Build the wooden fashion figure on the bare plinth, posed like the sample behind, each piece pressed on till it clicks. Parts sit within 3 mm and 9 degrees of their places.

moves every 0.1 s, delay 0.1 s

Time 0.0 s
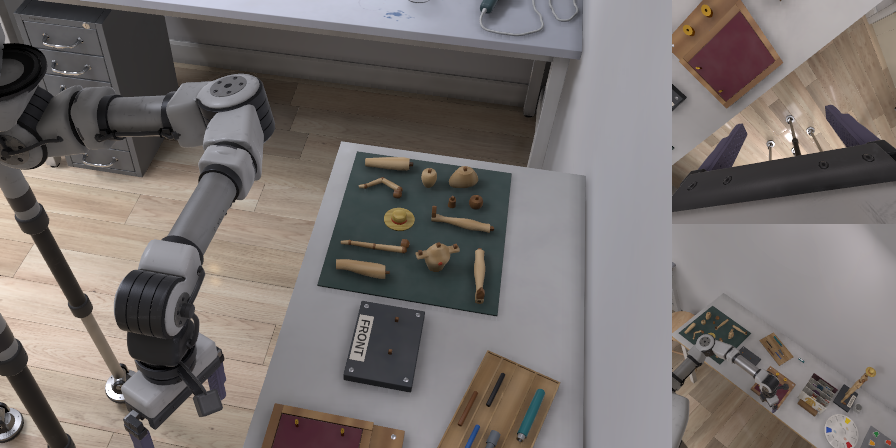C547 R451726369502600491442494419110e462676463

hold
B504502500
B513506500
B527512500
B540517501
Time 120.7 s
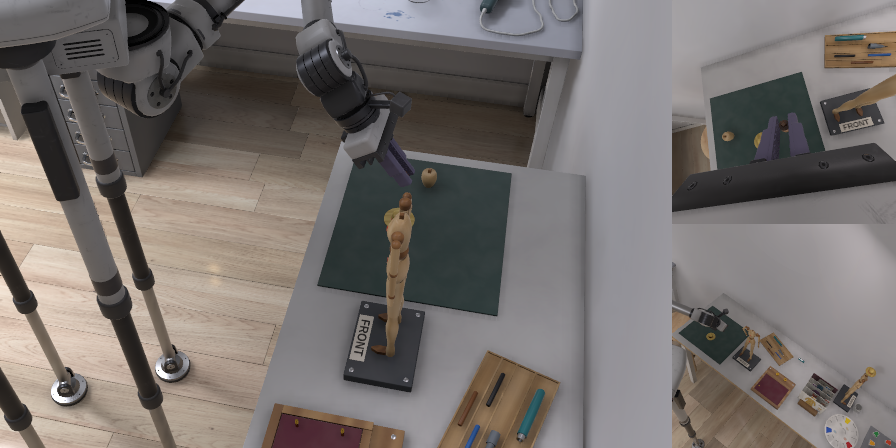C547 R524716471555582481466501406013e476666570

R485461462498524499500
R487461462498523499500
R488461461497523498500
R490463461497522497500
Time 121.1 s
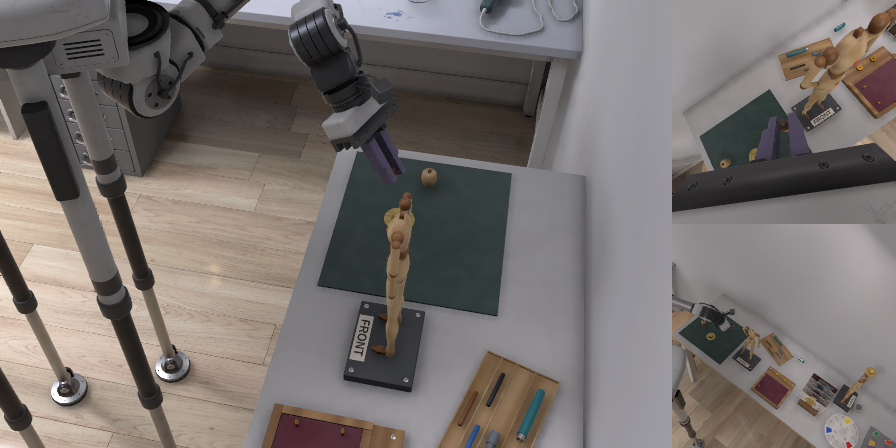C547 R518699455546580462437500423013e481665564

R492465463497520496500
R495470468498514497500
R497477473498509498500
R498488480
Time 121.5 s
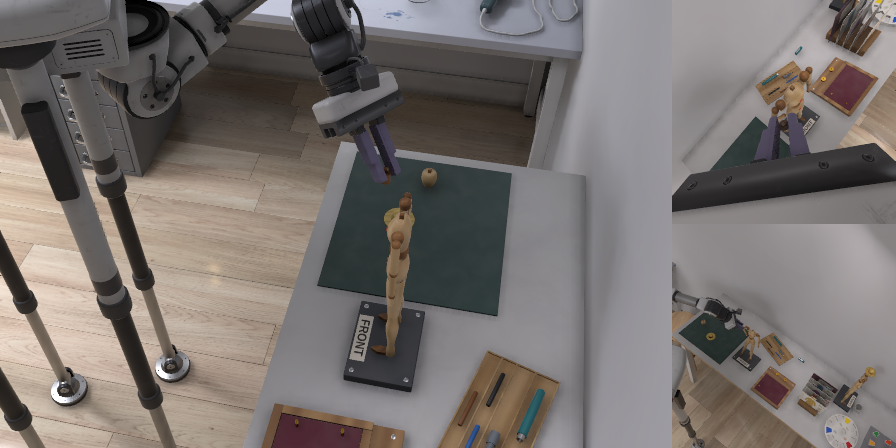C547 R515685440538577449420501441013e486663555

R500497487
R501503494
R500505498
R500504500
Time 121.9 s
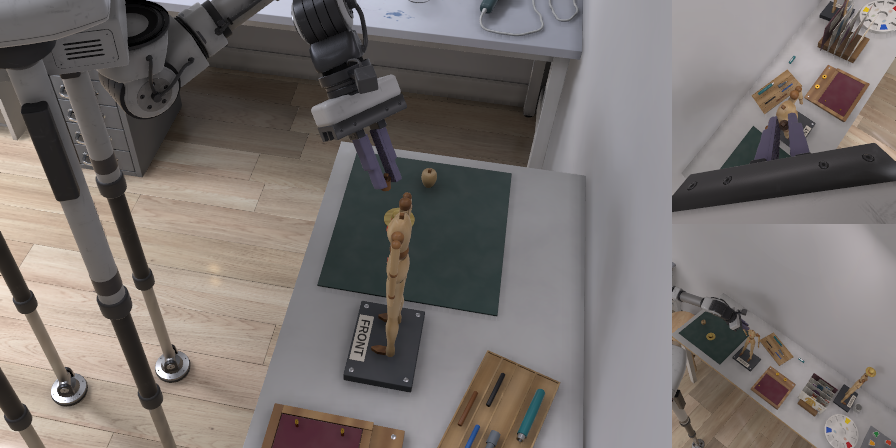C547 R515685435537577448418501442013e488663553

R500502500
R500501500
hold
hold
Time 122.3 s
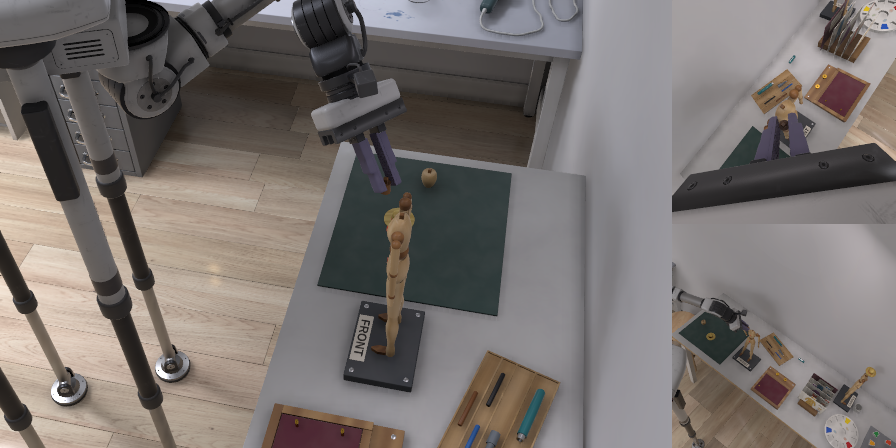C547 R515685435538577448418501442013e488663553

R503501496500501500500
R506502492
R509503488
R509503487
R508503488
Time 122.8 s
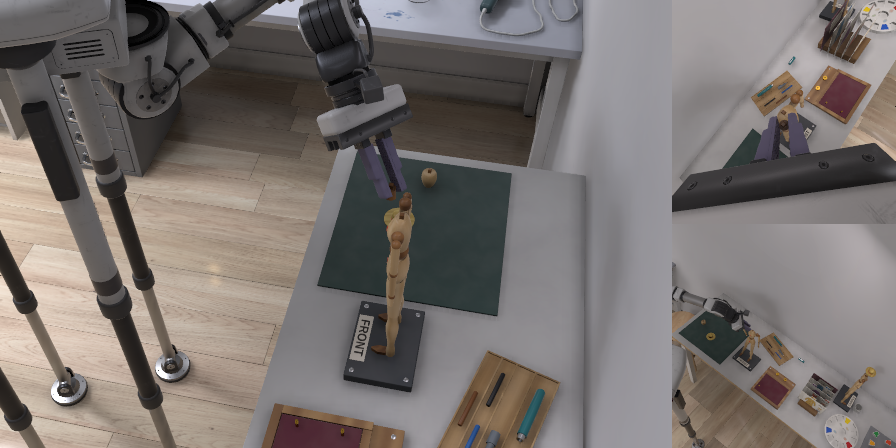C547 R518686431537577448418501443013e490663549

R507503491
R505503494
R503503497
R501503499
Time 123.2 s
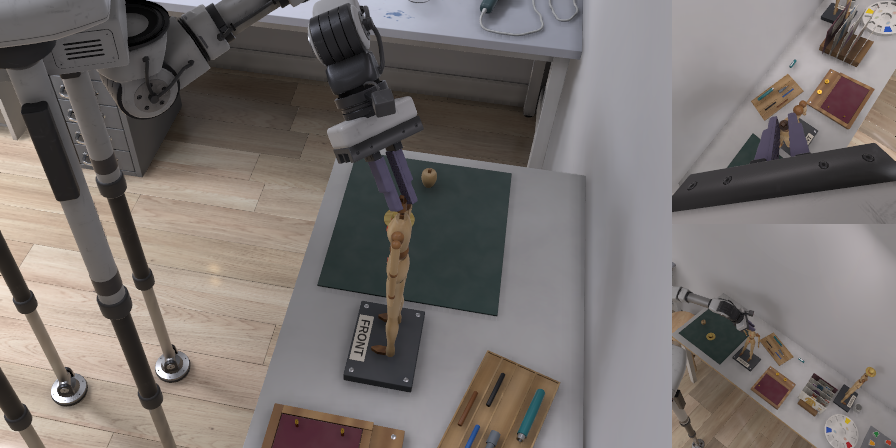C547 R520687428537577447418501443013e491663546

R500504500
R500505500
R500506500
R500506500
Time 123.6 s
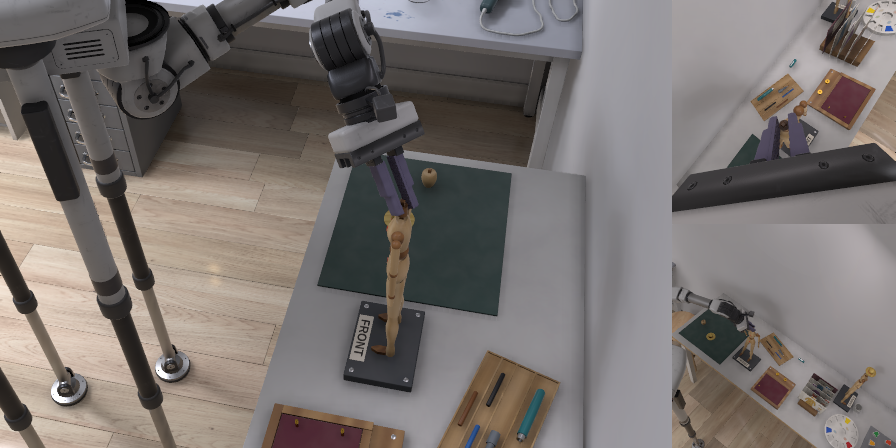C547 R521689428537577447418501443013e492664546

R500505500
R500503500
hold
hold
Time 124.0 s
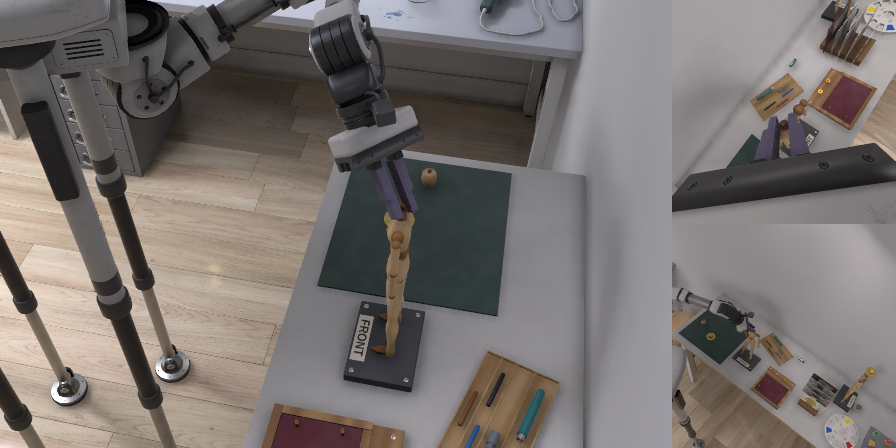C547 R520690428537576447418501443013e492664547

R500504500
R500505500
R500507500
R501507500
hold
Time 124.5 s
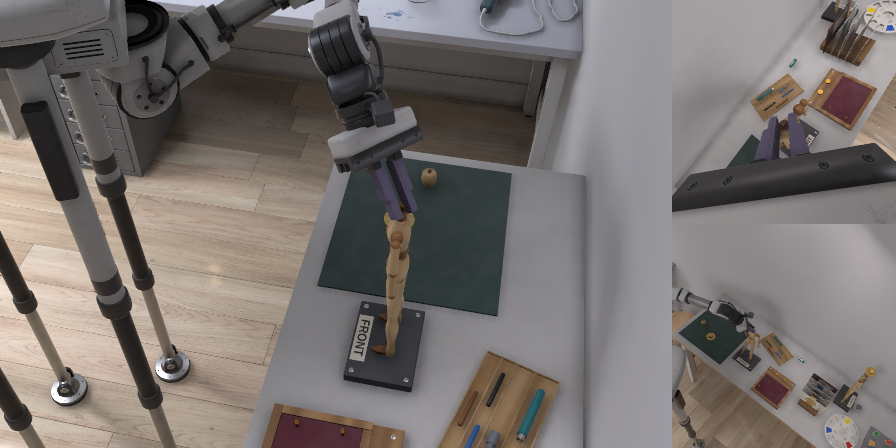C547 R520691428538576447418501443013e492665547

R501508500
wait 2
R501505500
R500502500
R500500500
R500499500
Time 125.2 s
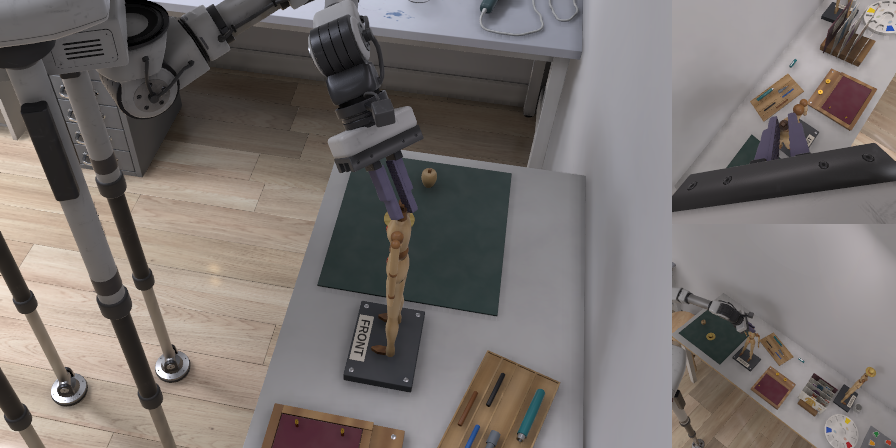C547 R520691428537576447418501443013e492664547

hold
hold
R500499500500500500535
hold
hold
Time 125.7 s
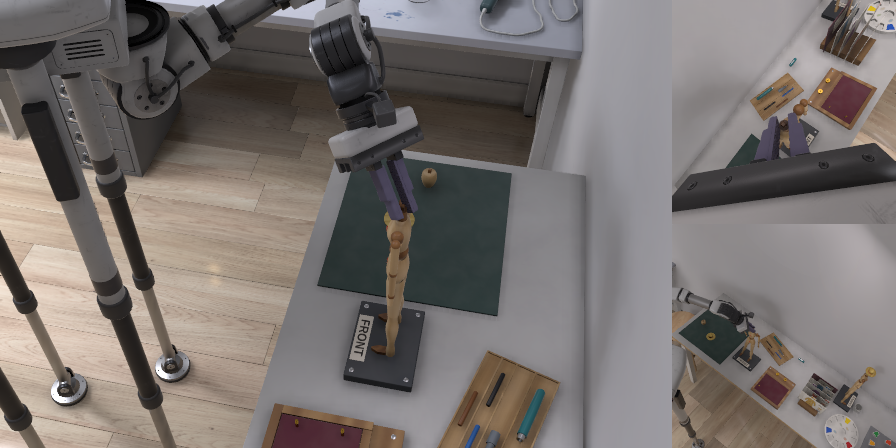C547 R521691428537577447418501443013e492664547

hold
hold
hold
hold
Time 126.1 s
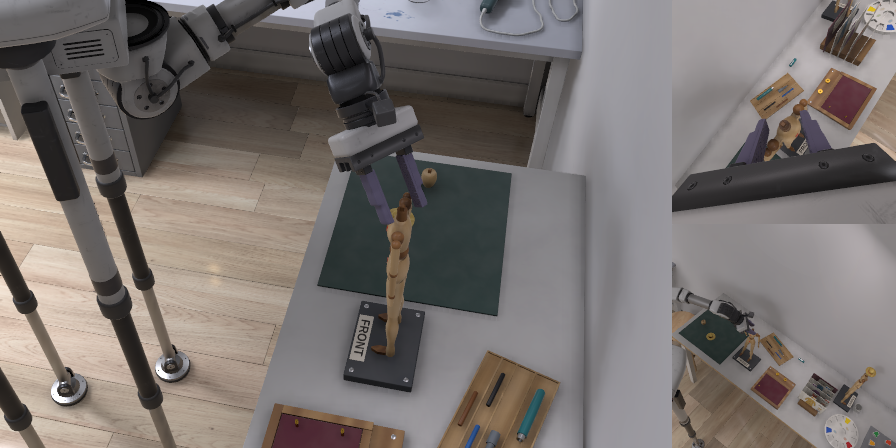C547 R520690428537577447418501443048e492664547

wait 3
R498497503
R496493508
R493488516
R492489525500498501500
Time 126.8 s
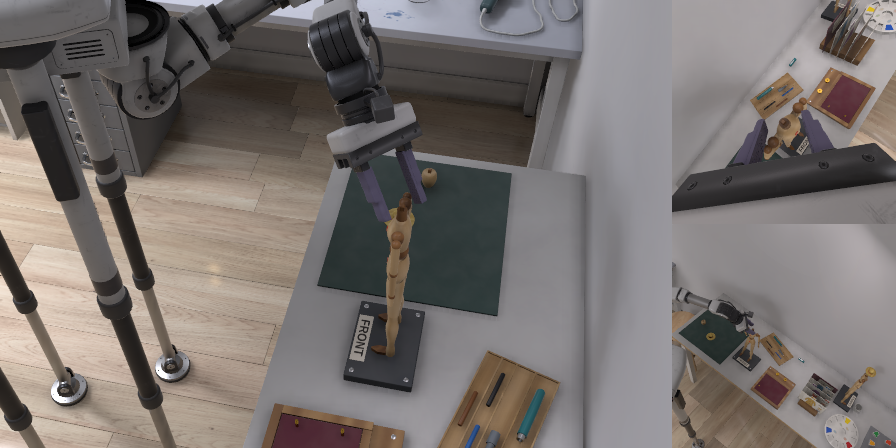C547 R519688431537576447418501443048e490663550

R496503536501493502500
R503520544503488504500
R507531547504483505500
R508533547504479505500
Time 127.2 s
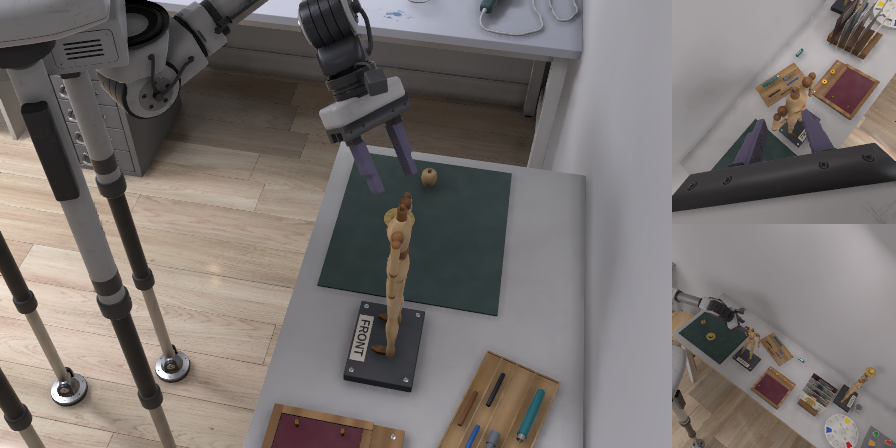C547 R519694448541580456428499431048e483664562

R508533546503477504500e482502522
R508534545503476504500
R509535544503476503500
R509534544503476502500
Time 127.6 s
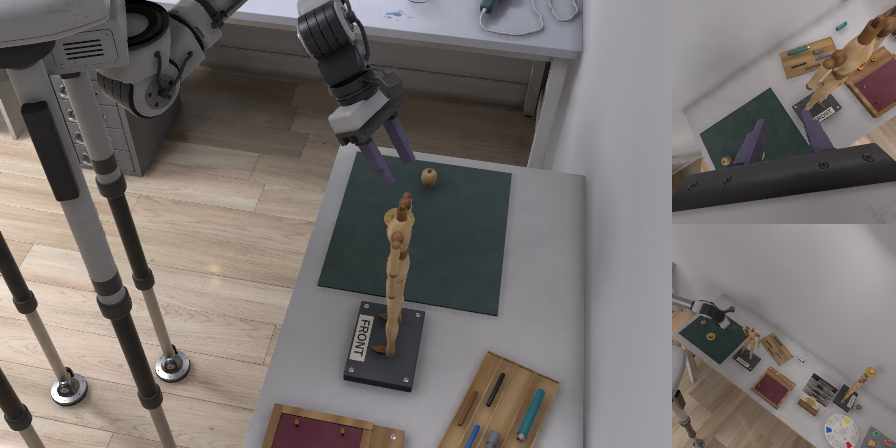C547 R522708467549584474456498410048e475665570

R509534544503476501500
R509534544502476500500
R509534544502476499500
R509534544502476498500
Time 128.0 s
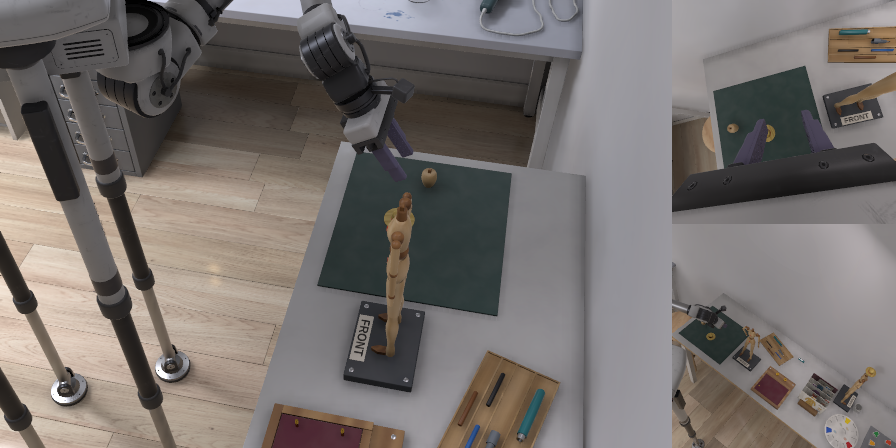C547 R525720484553584492485500401048e469665576

R509534543502476496500
R509535543501476496500
R509535542501477495500
R509535541501478494500
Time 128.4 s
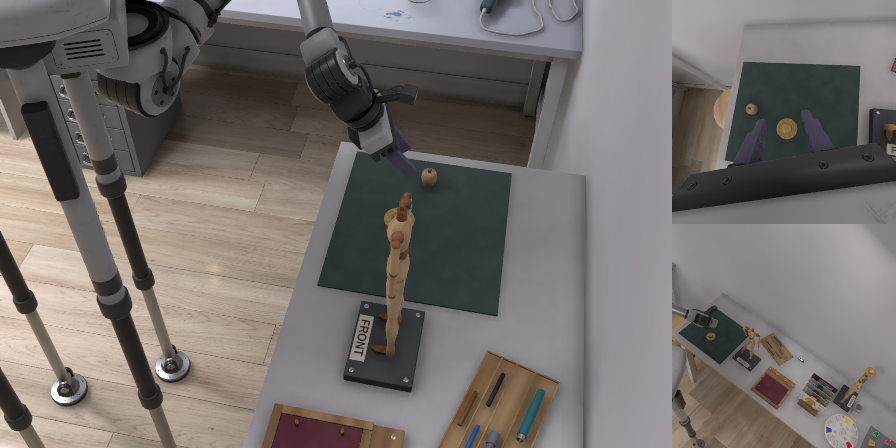C547 R529735502556582513519502402048e468669579

R510534539501481494500
R510532536501485495500
R508528528500491497500
R507522519500496498500
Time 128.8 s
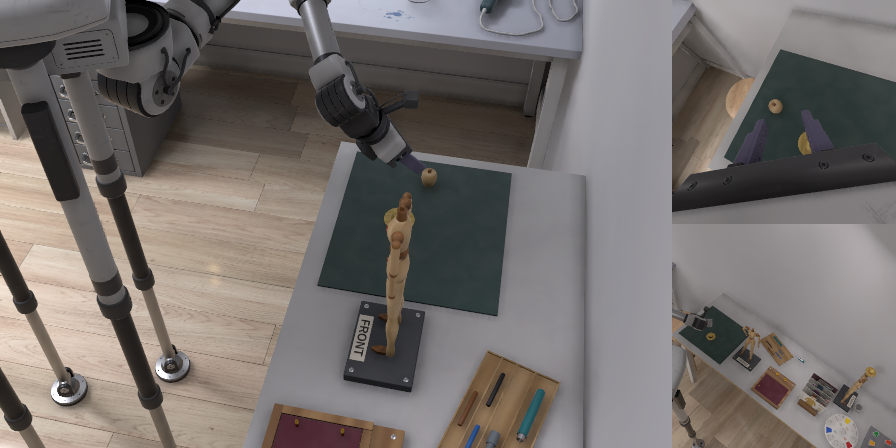C547 R532749518557577528543501410048e467677582

R506515511
R505510505
R503505501
R501502500
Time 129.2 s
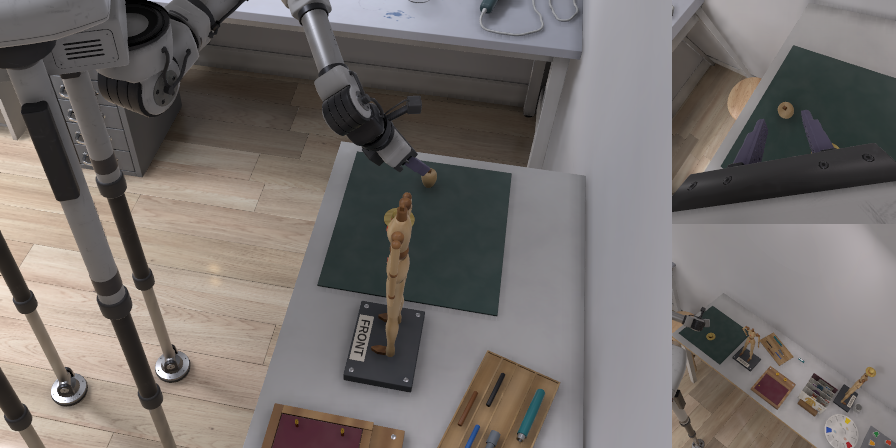C547 R535755522558576529545500411048e466680583

hold
hold
R506509503500499501500
R511518505
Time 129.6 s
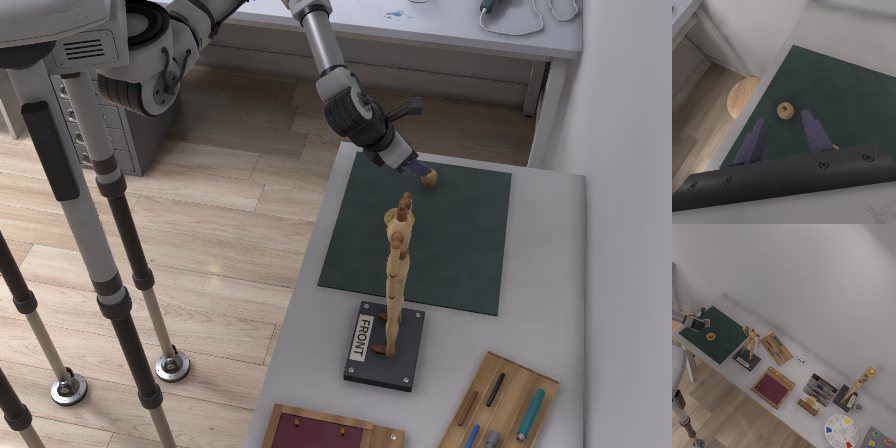C547 R536757523557577529545500411048e467681583

R513524506
R513523506
R511519505
R508514503
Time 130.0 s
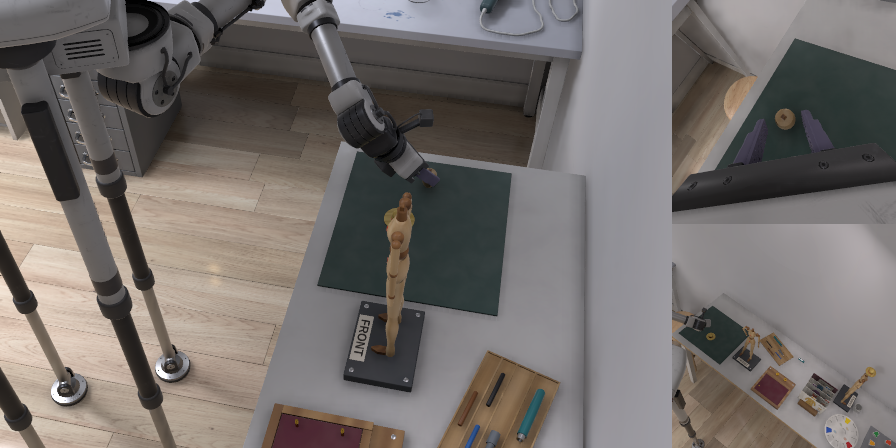C547 R541766525557577530546501411048e469687582

R504508502
R502504501
hold
hold
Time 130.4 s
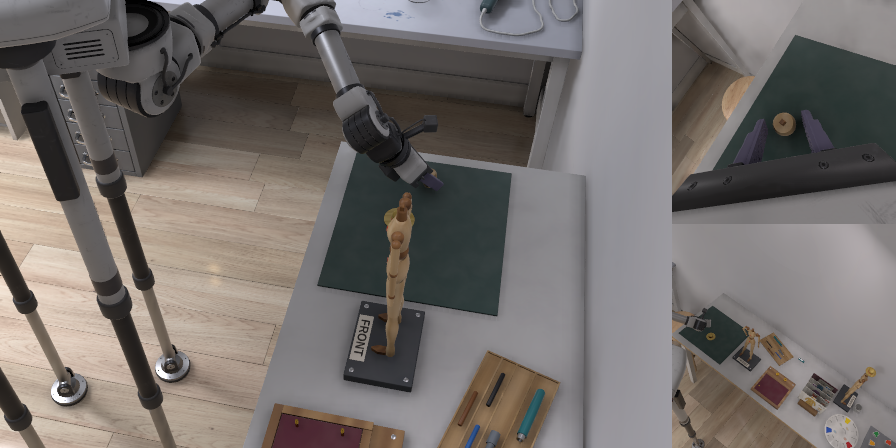C547 R542768526557577530546500411048e469689582

hold
R500499500500500500460
R500499500500500500460
R500500500500500500460
hold
R500500500500500500460
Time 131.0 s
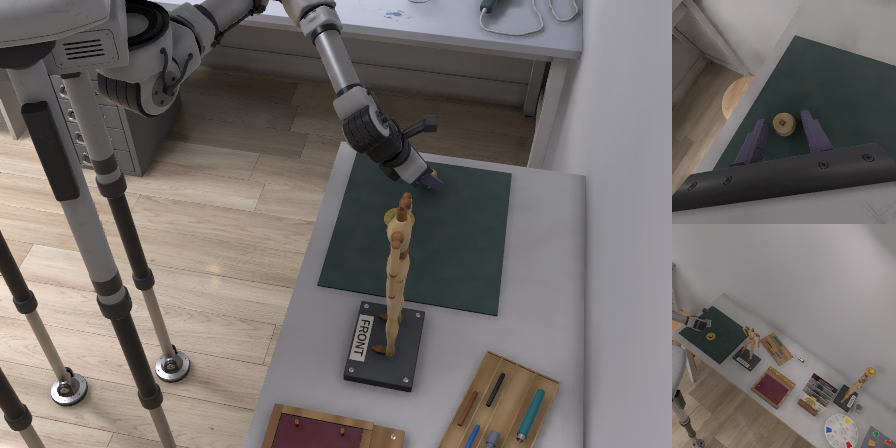C547 R542768526557577530546501411033e469689582

hold
hold
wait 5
R500495500
R500489500
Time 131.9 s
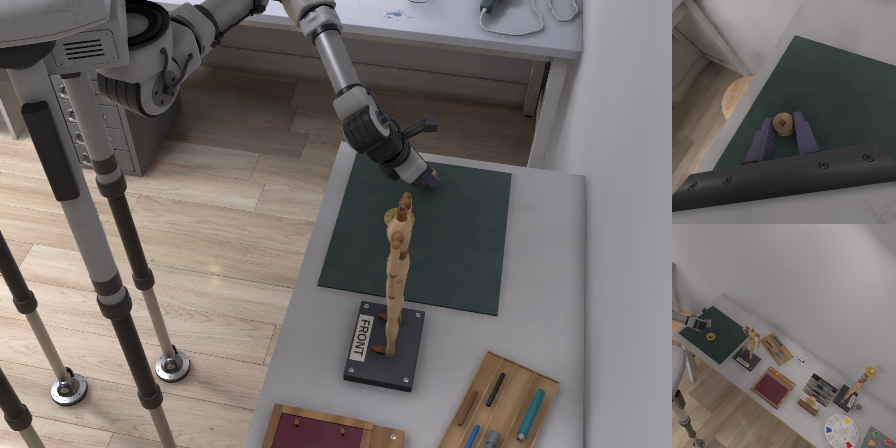C547 R542768526557577530546501411027e469689582

R499479496e499484499
R497471490500502500500e500478496
R494463479500506502500
R490461470500510504500
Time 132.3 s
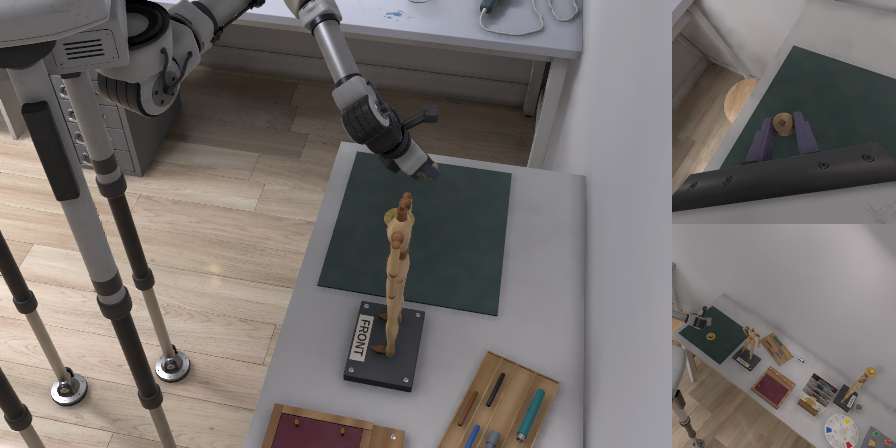C547 R541758523557577528544501410027e469680581

R489461465500514505500
R489462463499518505500
R489462463499520505500
R488462463499520504500
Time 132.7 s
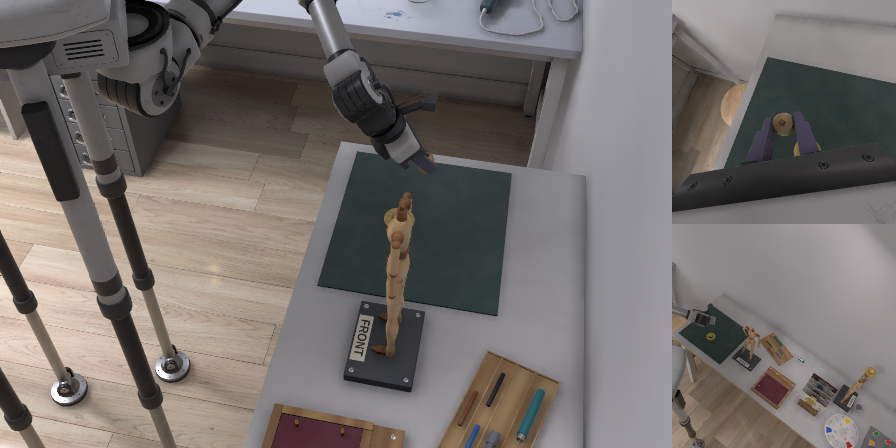C547 R537742508557581515523502403027e468671579

R488463462499520504500e500492497
R488463461499521503500e504503498
R489464462499521502500e506502496
R489464462499520501500
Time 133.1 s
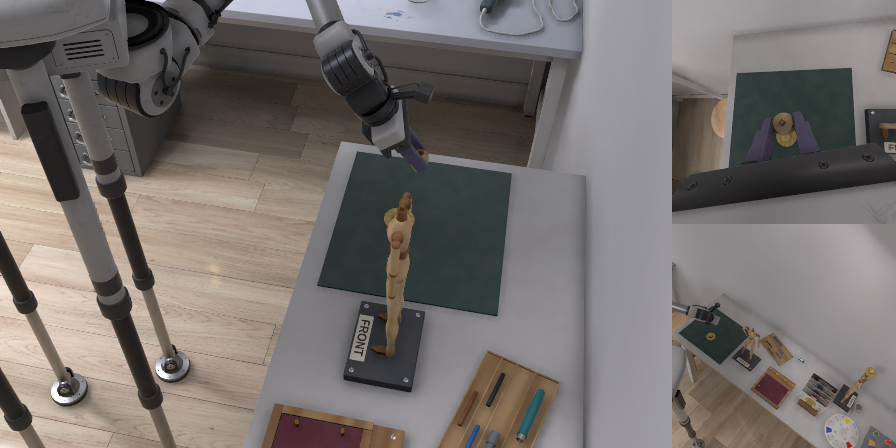C547 R532726492555584498493502400027e469669577

R488463461498520501500
R487463461498521500500
R487464461498521499500
R488464461498520499500
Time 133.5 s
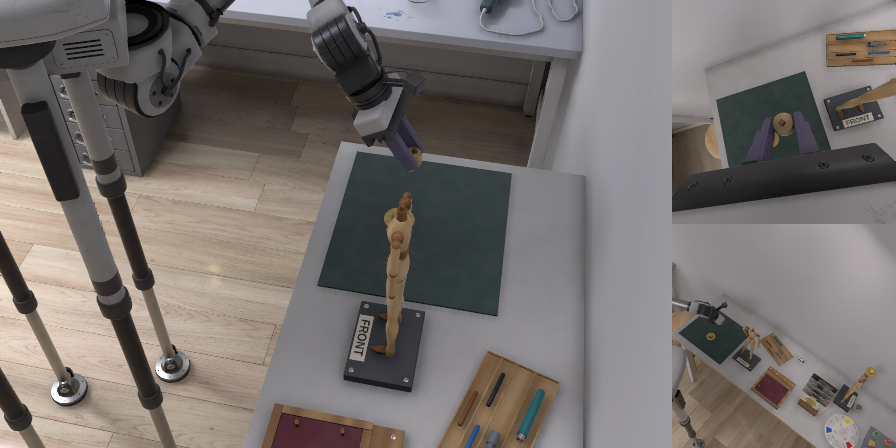C547 R527710476551584481464500407027e473666573

R488464460498520498500
R487464460497520497500
R487464460497520496500
R487464460497520496500
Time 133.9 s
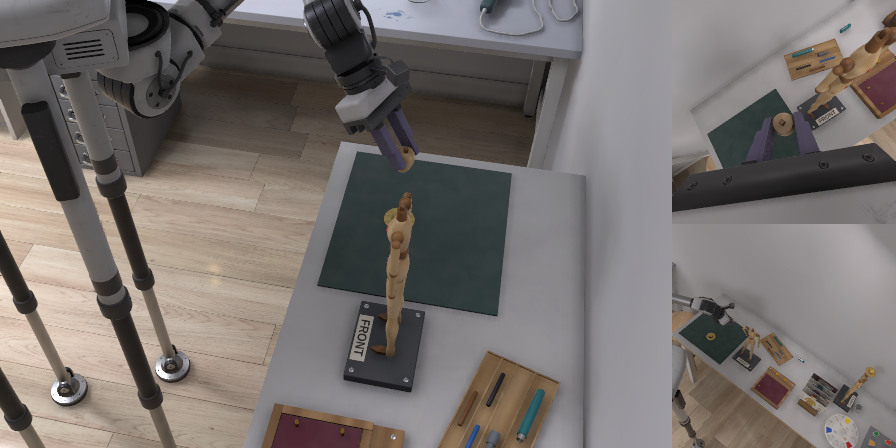C547 R522695459546581464439499421027e479664566

R487466460497517496500
R488468463497514496500
R489474468498509497500e515496475
R492481474499505499500e519505475
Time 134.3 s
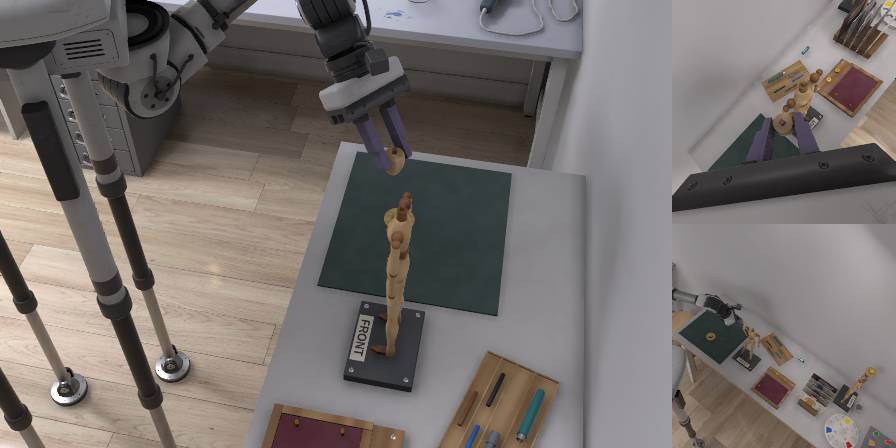C547 R517681443540577451422501437027e485661556

R495491482e515506480
R497498488
R497503494
R499504498
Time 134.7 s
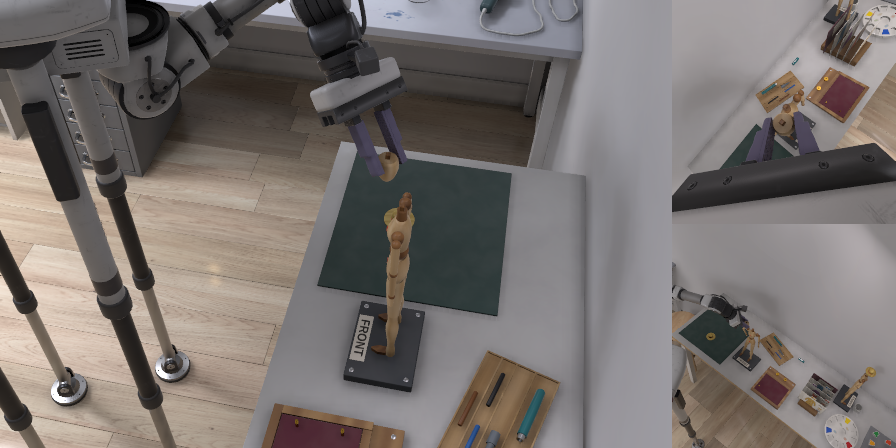C547 R515678435539577450420501439027e489662550

R500504500
hold
R500501500
hold
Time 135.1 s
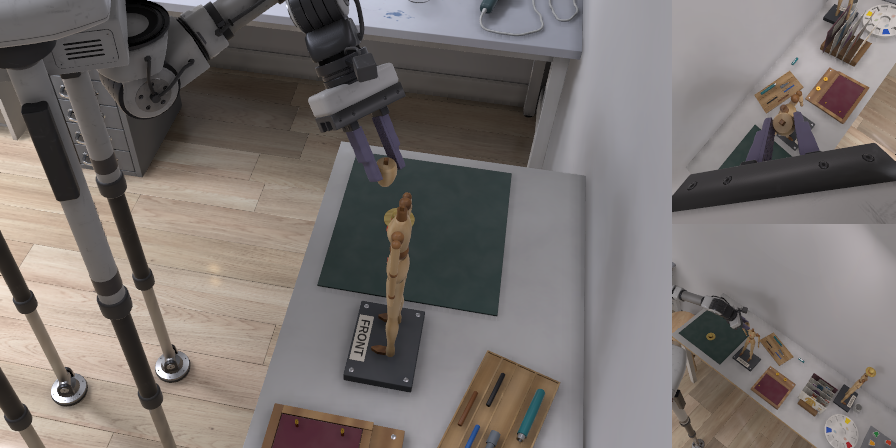C547 R515679435539577450420501439027e489662550

hold
R503501497
R506502493
R509503489
R510503487500501499500
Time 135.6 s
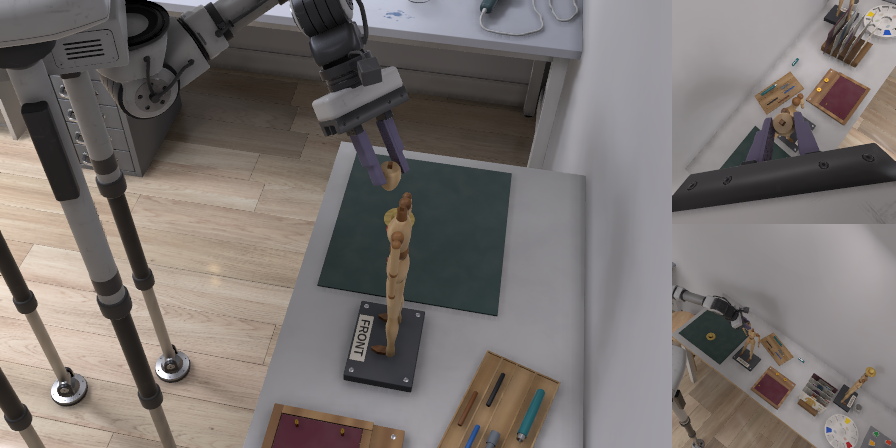C547 R517680433539577450420501439027e490662548

R509502489
R507502491
R505502494
R503503497
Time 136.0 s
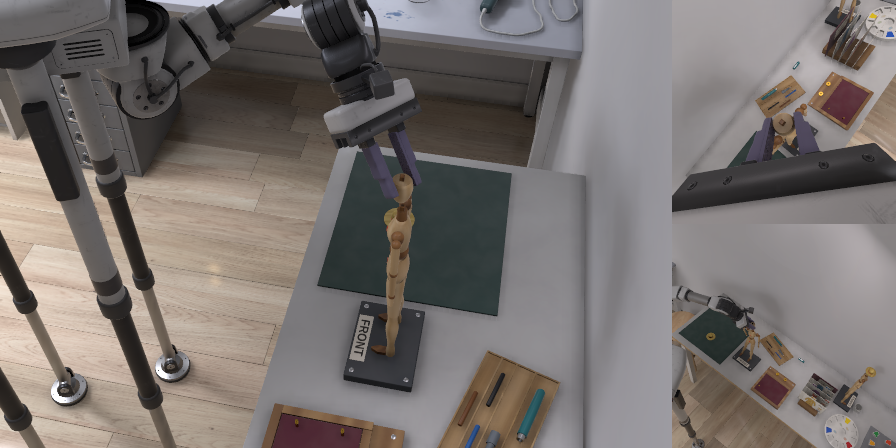C547 R520681429539577450420502440027e492662544

R501504499
R500504499
R500505500
R500505500
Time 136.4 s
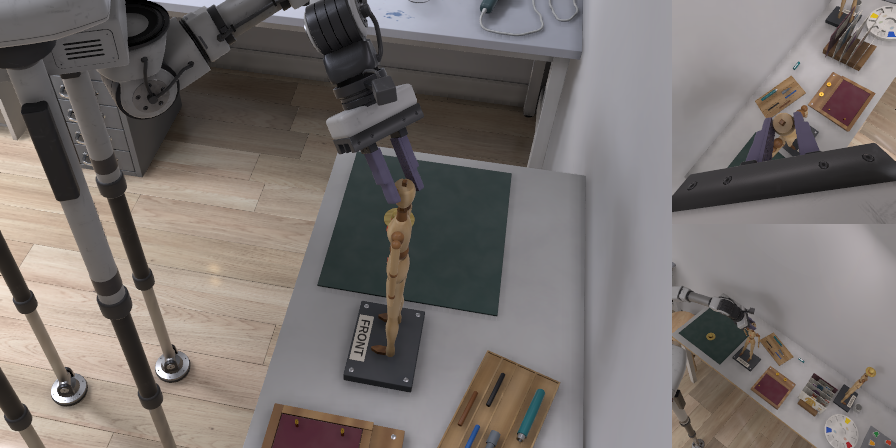C547 R521683428539577449420502440027e492663544

R500506500
R500505500
R500503500
hold
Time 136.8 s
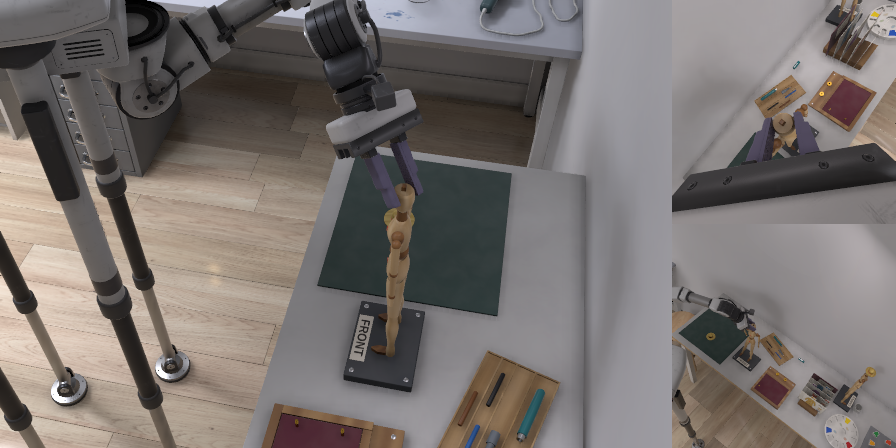C547 R520684428540576449420502440027e493664545

hold
R501504500
R501506500
R500507500
R500508500
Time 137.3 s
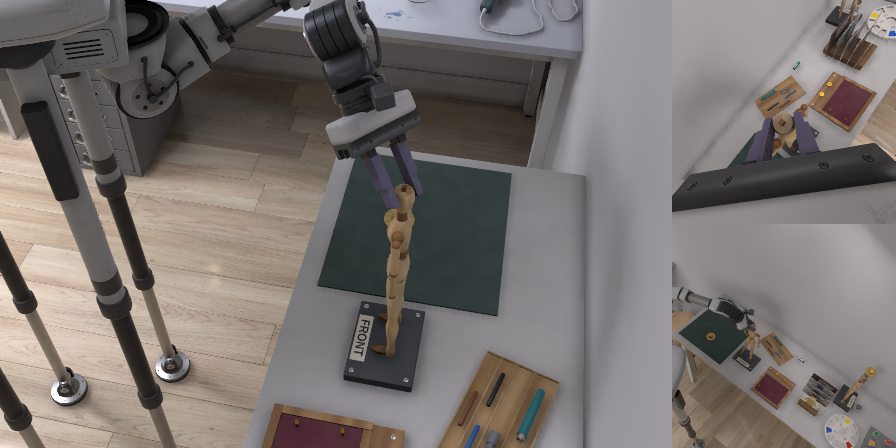C547 R520684428540576449420502440027e493664545

R501508500
hold
hold
R501505500
R501502500
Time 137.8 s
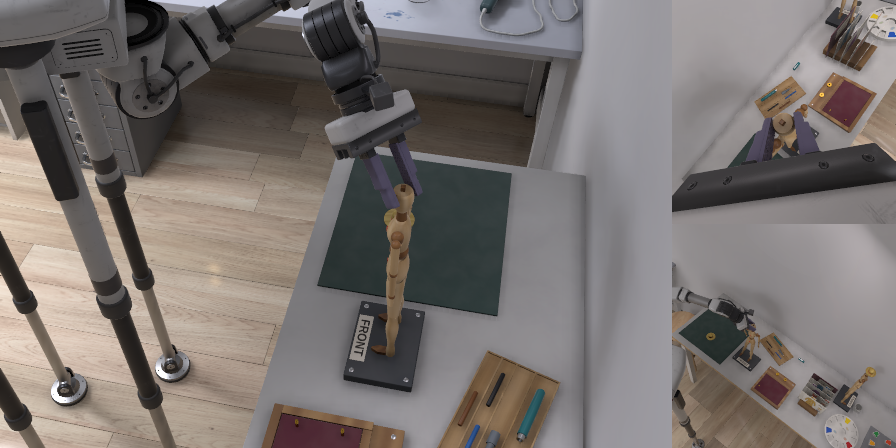C547 R520684428540576449420502440027e493664545

R501500500
R501499500
hold
hold
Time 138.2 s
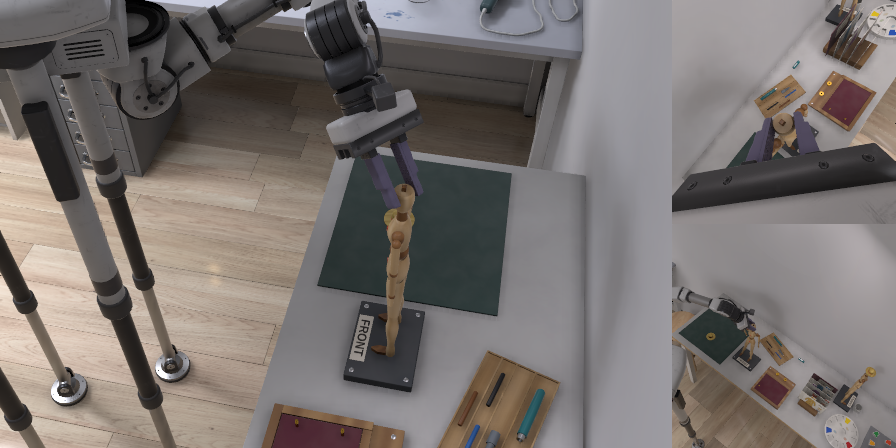C547 R521684428539577449420502440027e493664544

hold
R500499500500500500519
hold
hold
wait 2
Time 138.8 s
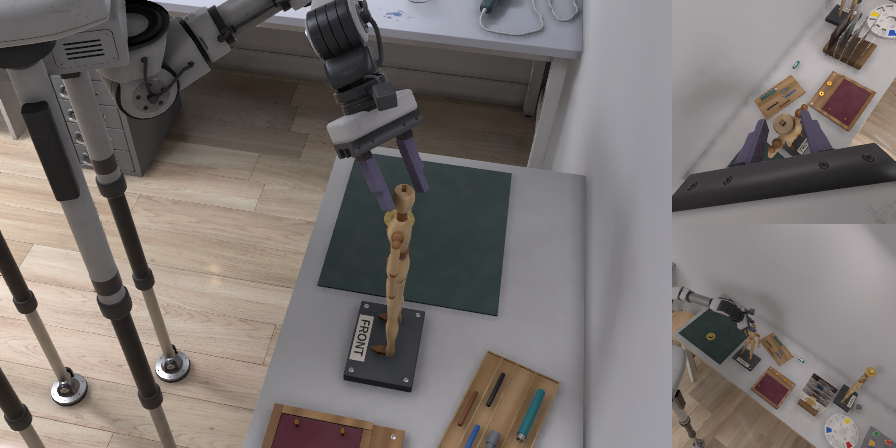C547 R521684428539577449420502440046e493664544

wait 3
R498497503
R495493506
R492488513
R490488521500499500500
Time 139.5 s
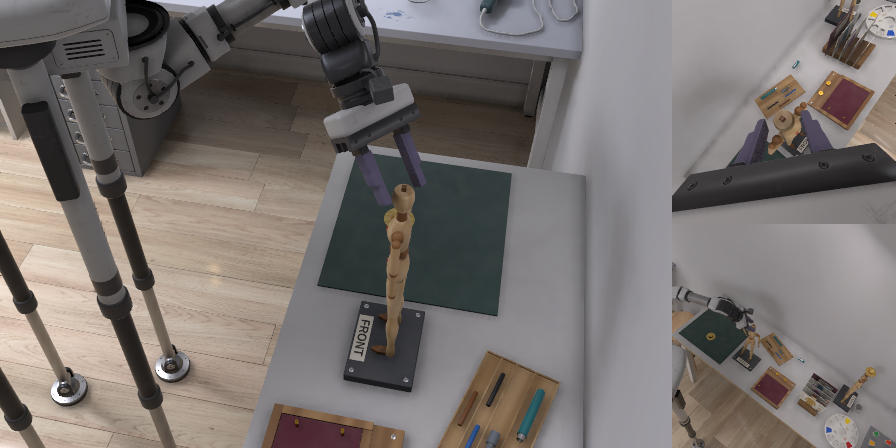C547 R519681431539577449420502440046e491663547

R492503531500498500500
R496522539500497501500
R499534541501496501500e486526539
R500537540501495501500e484526536
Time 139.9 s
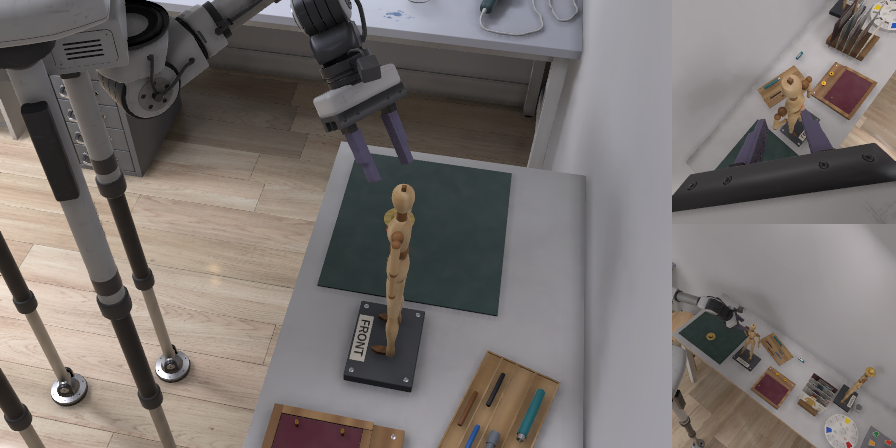C547 R516689448541577452423501436046e485669560

R500538539501494501500e482526534
R501538539501494502500
R501538538501494502500
R501538538501494501500
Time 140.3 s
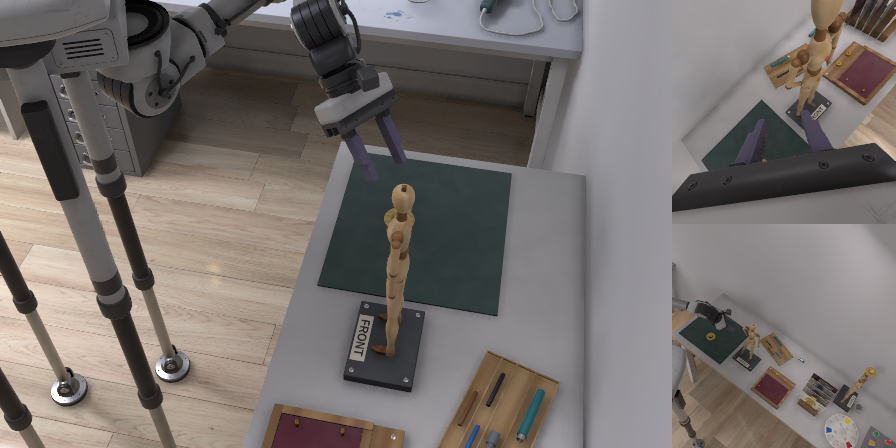C547 R516703462543578455428500431046e477680574

R501539537501494501500
R502539537501494501500
R502540537501494501500
R502540536501494501500
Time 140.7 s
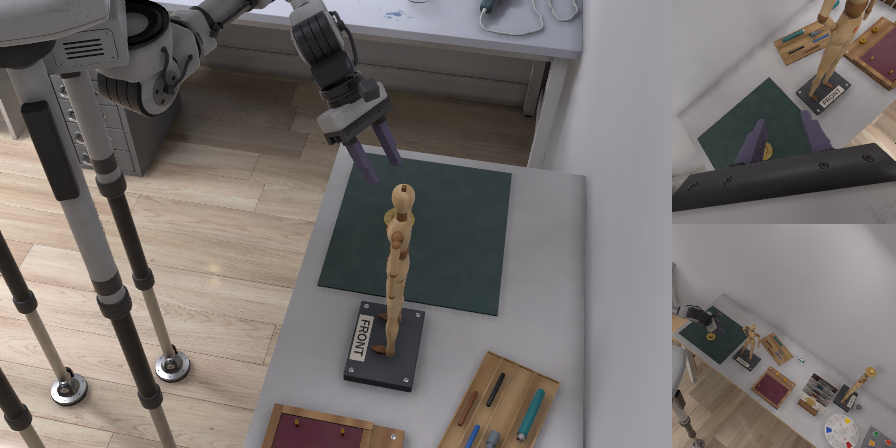C547 R517722480547579460435500424046e464691586

R502540536501494501500
R503540536501494501500
R503541535501494501500
R503541534501494501500
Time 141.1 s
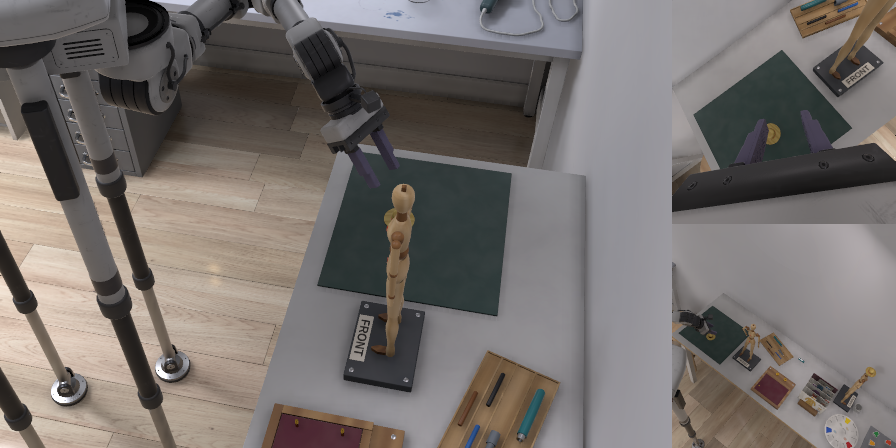C547 R517737493548580465441500419046e449703593

R504539531501495500500
R505537528501496500500
R504531520
R504524512500499500500
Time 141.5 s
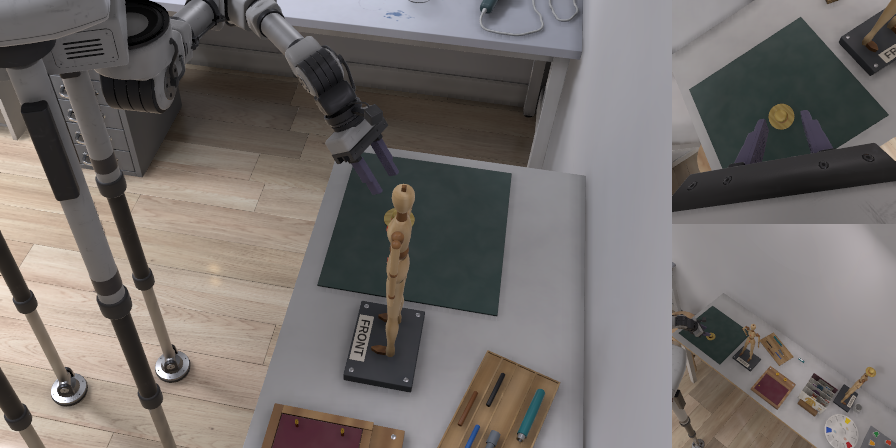C547 R519753504550580468446501416046e437711596

R504516505
R504510501
R502505499
R501502499
